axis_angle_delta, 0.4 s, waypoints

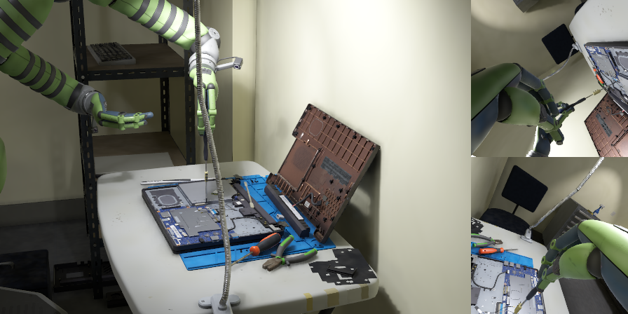R 651 -336 202, -11 -33 -94, -26 -90 35, 1, tips 17 33 147, 24 48 142, 6 50 141. L 533 -168 200, 90 -43 0, 43 90 1, 26, tips 15 -20 147, 23 -62 144, 7 -62 144. Camera 355 -1687 597, 25 92 -31, 97 -26 0

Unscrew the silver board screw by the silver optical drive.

right position: 0.1 0.0 0.0; rotation: -0.03 0.03 -1.00 3.9; gripper: 0.0; thumb: 0.0 1.4 -0.1; index: -0.3 -1.0 -0.5; middle: 0.0 -0.7 -0.3
left position: -0.1 0.0 0.0; rotation: -0.23 -0.96 -0.14 0.1; gripper: 2.7; thumb: 0.0 0.1 0.0; index: 0.0 0.0 0.0; middle: 0.0 0.0 0.0
